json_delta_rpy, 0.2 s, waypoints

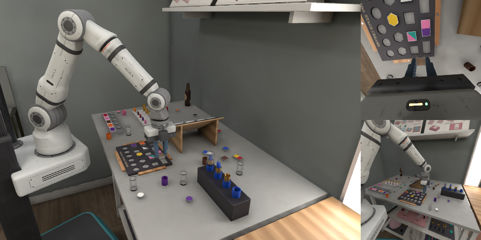R 323 -409 61, 0 -1 -100, 95 -32 0, 23. Base. Camera -196 -1058 567, 63 66 -40, 72 -69 1

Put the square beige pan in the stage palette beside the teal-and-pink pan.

{"arm": {"position": {"x": -10.5, "y": 20.0, "z": -14.9}, "rotation": {"roll": 0.2, "pitch": 0.4, "yaw": 0.5}, "grip": 0.18}}
